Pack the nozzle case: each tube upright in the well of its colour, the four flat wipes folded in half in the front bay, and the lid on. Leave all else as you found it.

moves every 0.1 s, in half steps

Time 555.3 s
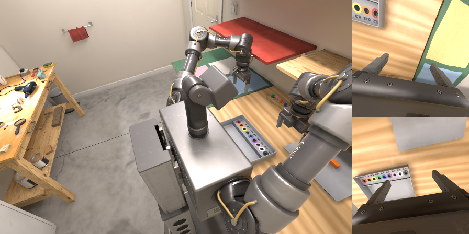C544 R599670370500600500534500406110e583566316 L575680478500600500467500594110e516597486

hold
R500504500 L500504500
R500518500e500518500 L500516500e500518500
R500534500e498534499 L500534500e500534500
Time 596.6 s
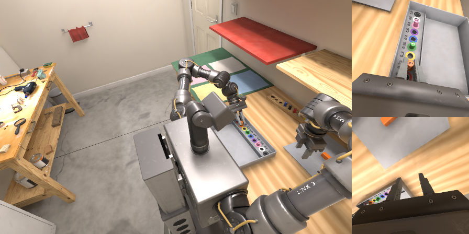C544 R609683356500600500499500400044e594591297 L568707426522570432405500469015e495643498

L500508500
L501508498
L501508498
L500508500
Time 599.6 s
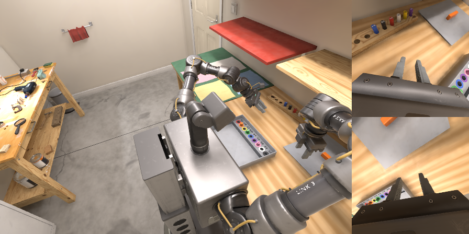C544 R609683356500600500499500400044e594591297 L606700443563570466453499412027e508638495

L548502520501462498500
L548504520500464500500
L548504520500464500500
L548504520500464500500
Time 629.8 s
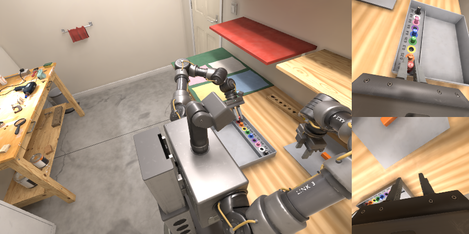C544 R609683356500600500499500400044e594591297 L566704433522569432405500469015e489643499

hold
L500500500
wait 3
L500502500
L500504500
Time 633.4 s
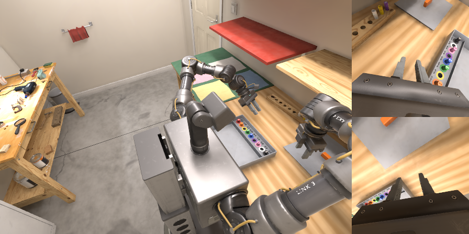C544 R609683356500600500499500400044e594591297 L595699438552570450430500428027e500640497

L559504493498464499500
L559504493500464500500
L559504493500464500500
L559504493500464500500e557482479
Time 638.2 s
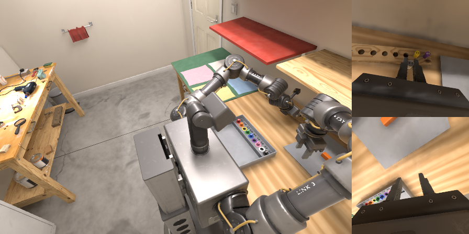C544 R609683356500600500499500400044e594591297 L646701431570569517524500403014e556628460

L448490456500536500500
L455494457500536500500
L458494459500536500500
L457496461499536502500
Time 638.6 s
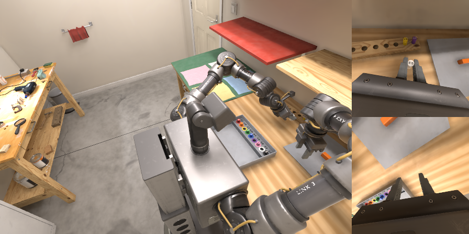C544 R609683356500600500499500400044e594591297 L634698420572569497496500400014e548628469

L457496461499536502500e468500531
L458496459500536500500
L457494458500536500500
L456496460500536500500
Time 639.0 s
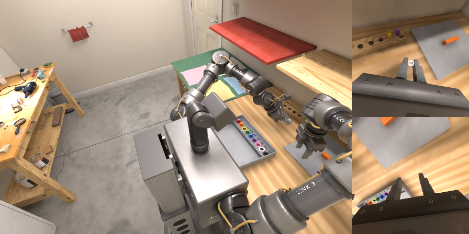C544 R609683356500600500499500400044e594591297 L625698412569570478470500405014e542629474

L456496460500536500500
L456496460499536502500
L456496462499536502500
L454496461500536500500
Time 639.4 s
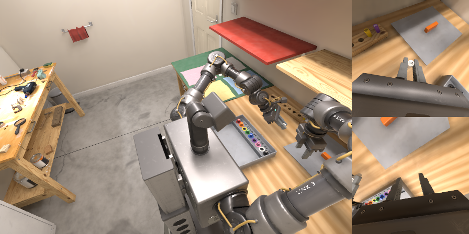C544 R609683356500600500499500400044e594591297 L615697403560570461446500416014e538631479

L456494462500536500500e486502512
L454494461500536500500e489498507
L454496461499536502500e492500507
L453496463499536502500e495502503
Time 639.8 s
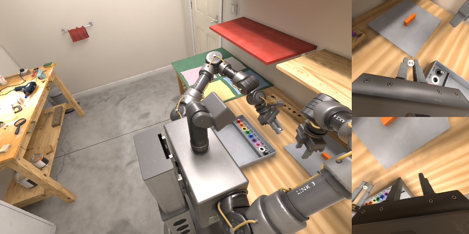C544 R609683356500600500499500400044e594591297 L605696395548570447425500433014e535631480

L453496463500536500500e498502503
L451496461500536500500
L444500461500534500500
L437504460500532500500
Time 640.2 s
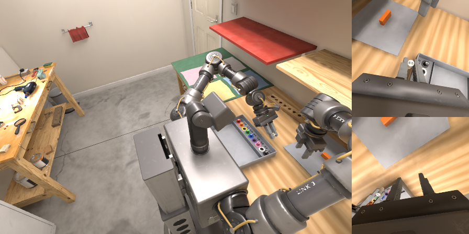C544 R609683356500600500499500400044e594591297 L595695387532570436411500455014e536631481

L436514465500526500500e503504500
L440524470499520502500e504508501
L461534482499512502500
L485538493
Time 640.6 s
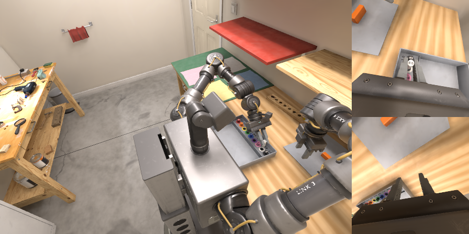C544 R609683356500600500499500400044e594591297 L583700381522570432405500469014e537634481

L497534500
L500522500
L500510500
hold
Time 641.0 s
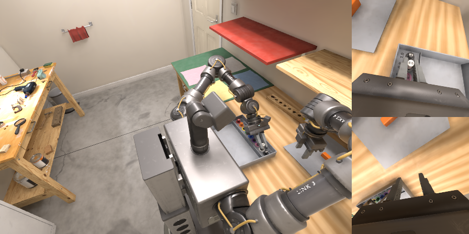C544 R609683356500600500499500400044e594591297 L583705381522569431405500469014e538638481

L500502500
hold
hold
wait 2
L499502502
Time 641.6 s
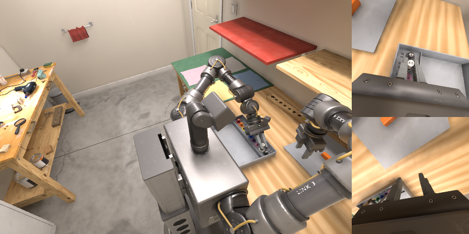C544 R609683356500600500499500400044e594591297 L583705381522570432405500469014e538638481

L499506502
L500508500
L500508500
L500508500
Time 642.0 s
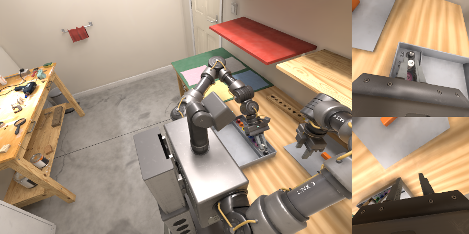C544 R609683356500600500499500400044e594591297 L583707381522570432405499469014e538639481

L500510500
L500510500
L500508500
L500508500
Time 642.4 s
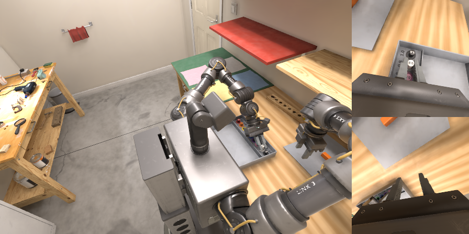C544 R609683356500600500499500400044e594591297 L583709381522569432405499469014e539640481

L500508500
hold
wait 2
L500500500500500500513
hold
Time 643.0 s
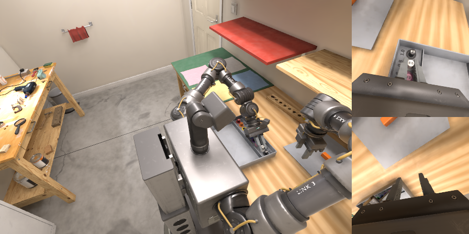C544 R609683356500600500499500400044e594591297 L583710381522570432405499469014e539641481

hold
hold
L500494500
L499484502
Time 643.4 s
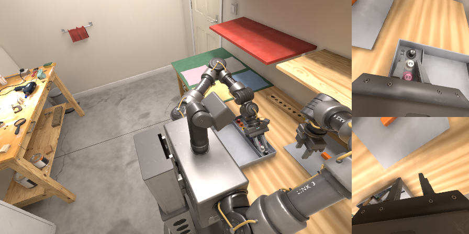C544 R609683356500600500499500400044e594591297 L583709381522569431405499469027e539641481

L502468507500498500500
L509452515500496500500e480462502
L531452525500488500500
L561464536500478500500
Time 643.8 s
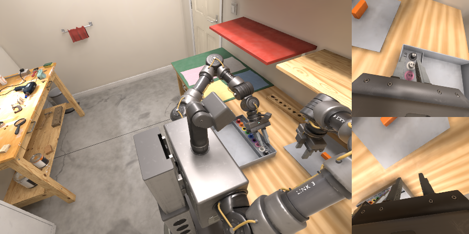C544 R609683356500600500499500400044e594591297 L584702384524569432406500467027e535635482

L573482540500470500500
L568494536500466500500
L559500532500466500500
L552502528501464498500e508494493
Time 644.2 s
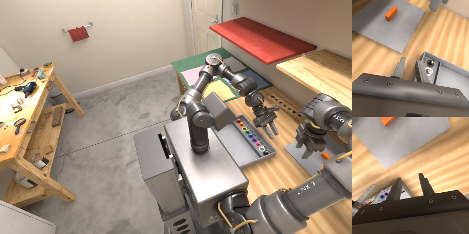C544 R609683356500600500499500400044e594591297 L600699392539570440417499444027e535634482

L550504530501464498500e510490490
L549504529500464500500
L549504529500464500500
L549504529500464500500
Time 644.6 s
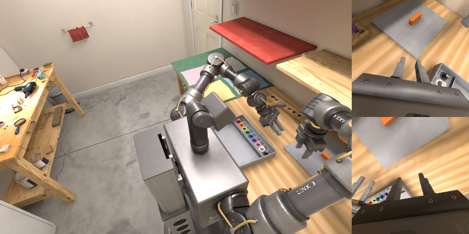C544 R609683356500600500499500400044e594591297 L611699398554570453435499424027e538633480

L549504529500464500500
L549504529501464498500
L548504530501464498500
L548504530500464500500
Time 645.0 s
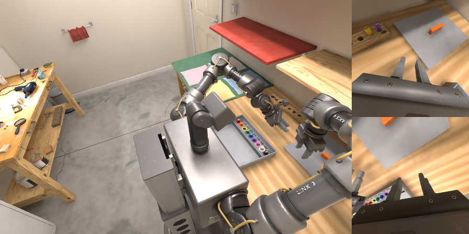C544 R609683356500600500499500400044e594591297 L621700405565569469457500410027e543632476

L548502530500464500500e529482467
L546502532500464500500
L546502532501464498500
L545504530500464500500
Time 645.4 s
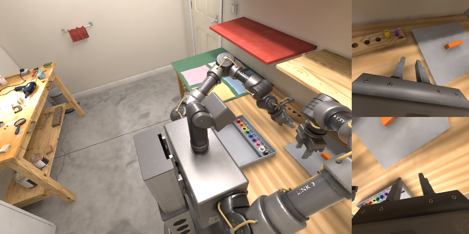C544 R609683356500600500499500400044e594591297 L631701412571569487482499402027e549630469

L545506530502464501500
L545504530502464501500
L543504529500464500500
L543504529500464500500
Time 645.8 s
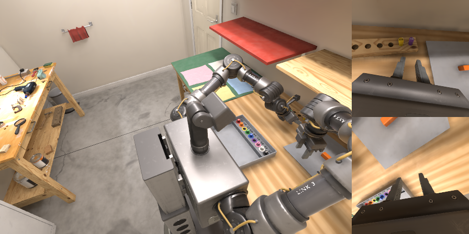C544 R609683356500600500499500400044e594591297 L640702417572570503505500400027e557629460

L545504530500464500500
L545504530501464498500
L542508528503470500500e533506449
L538516525502478501500
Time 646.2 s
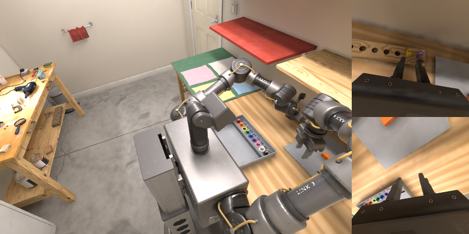C544 R609683356500600500499500400044e594591297 L650703424568570522531500405027e564631449

L537522521500486500500
L533528516
L527524511
L518516507
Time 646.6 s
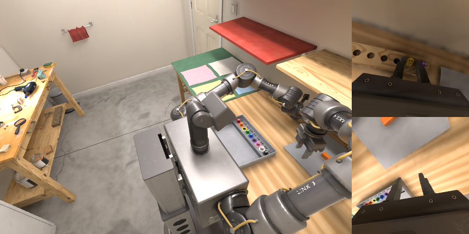C544 R609683356500600500499500400044e594591297 L658709428566570528539500408027e568636445

L509506505
hold
hold
hold
L500500500500500500495
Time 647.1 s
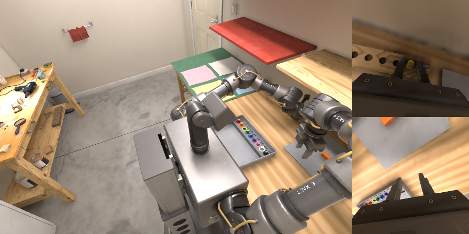C544 R609683356500600500499500400044e594591297 L659710429566570528539500408027e568637445

hold
hold
L498500499500500500495
L498500499500500500495
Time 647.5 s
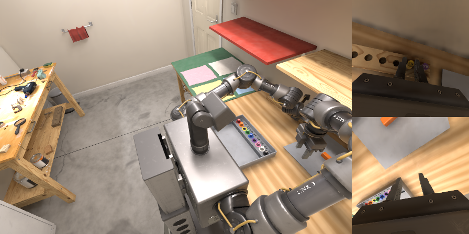C544 R609683356500600500499500400044e594591297 L659710429566570528539500408020e568637445

L500500500500500500495
L500500500500500500495
hold
L500500500500500500495
hold
hold
L500500500500500500505
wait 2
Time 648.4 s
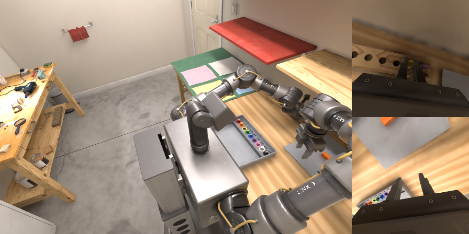C544 R609683356500600500499500400044e594591297 L659710429566570528539500408015e568637445

L500492500
L500482500
L498472499
L497470498
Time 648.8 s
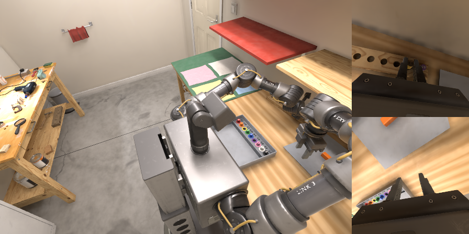C544 R609683356500600500499500400044e594591297 L659706429566570528539500408015e568635445

L490476497500504500500
L478484495500510500500
L456486491500518500500
L434480486500526500500e454466558
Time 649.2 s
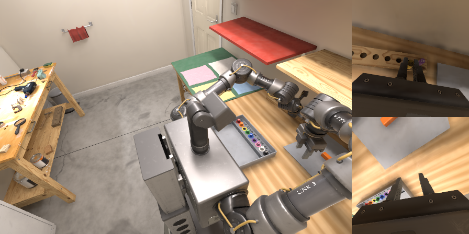C544 R609683356500600500499500400044e594591297 L652702427569570522530500405015e564631450

L427480486500532500500
L429484487500534500500
L435490492499536502500
L441494497499536502500
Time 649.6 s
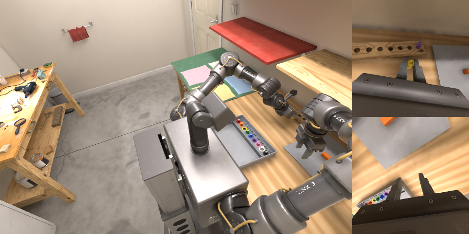C544 R609683356500600500499500400044e594591297 L638699425572570504505500400014e552627464

L446496498499538502500
L446496498500536500500
L444494496500536500500
L444494496498536499500
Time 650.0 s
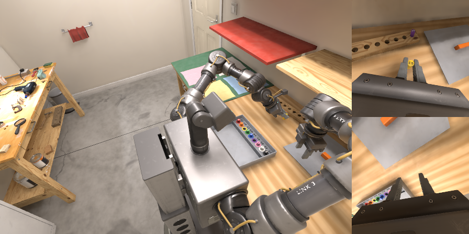C544 R609683356500600500499500400044e594591297 L627698424571570488482500402014e539629477

L444494496498536499500
L443496498500536500500e439510541
L443496498500536500500e441508535
L443496498500536500500
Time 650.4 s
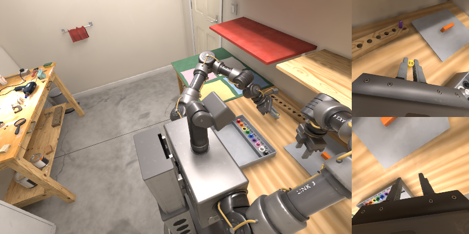C544 R609683356500600500499500400044e594591297 L615697424565569469457500410014e526632486

L443496498499536502500
L443496498499536502500
L442496500500536500500
L442496500500536500500
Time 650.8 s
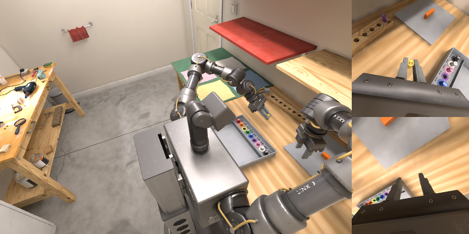C544 R609683356500600500499500400044e594591297 L601696424553569451432500426014e515635492

L440494498500536500500
L442494500500536500500
L440496501502536501500e465496508
L439498500500536503500
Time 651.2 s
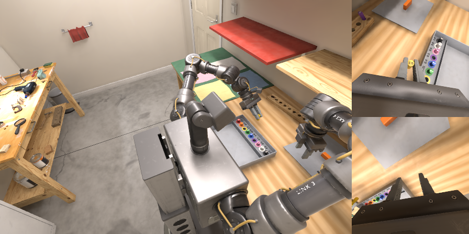C544 R609683356500600500499500400044e594591297 L588695424539569439415500447014e506636495

L433500491499534502500
L430504482500532500500
L431514478500526500500
L440524476500520500500
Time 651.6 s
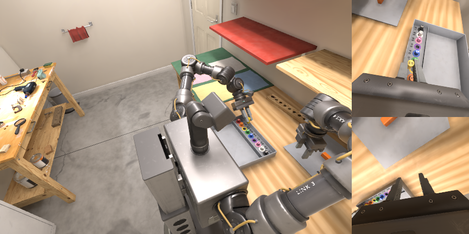C544 R609683356500600500499500400044e594591297 L574697420525569432406500466014e500638496

L464534481
L485540490500504503500e506506502
L497532498e511504499
L502520501
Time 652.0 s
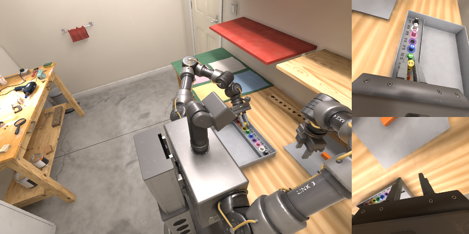C544 R609683356500600500499500400044e594591297 L571704418522569431405499469014e501640497

L500510500
L500506500501500498500
L500502500
hold
hold
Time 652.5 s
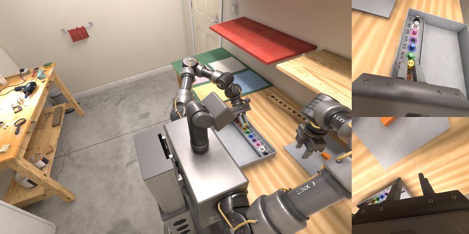C544 R609683356500600500499500400044e594591297 L571705418522570432405500469014e501641497

L500500500
L500502500
L500506500
L498508499
L498508499
